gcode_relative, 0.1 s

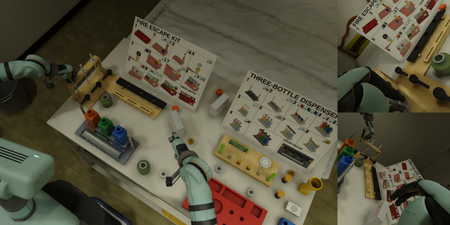R 490 -250 263, 14 16 -98, 63 75 21, 60, tips 12 3 104, 20 75 106, 5 75 105. L 553 338 144, 0 0 -100, -97 25 0, 4, tips 13 -28 104, 20 -43 106, 5 -46 105. Base. Camera 204 -406 1192, 38 25 -89, 54 -84 0

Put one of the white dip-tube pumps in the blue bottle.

T1 G91 G1 X0.0 Y0.0 Z0.0 A0.0 B0.0 C0.0 S60.4
T2 G91 G1 X0.1 Y0.5 Z7.1 A0.0 B0.0 C0.0 S0.0
